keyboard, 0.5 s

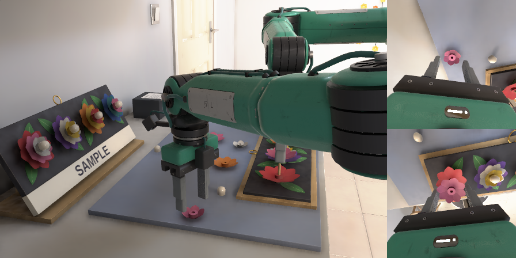R 187 315 763, 1 100 0, 28 0 96, 62. L -9 365 647, 1 100 -1, 67 0 74, 53. Base. Camera 418, -1 33 95, 100 2 0

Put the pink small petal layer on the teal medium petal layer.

R> a1 f6 s2 x4 L> a1 f7
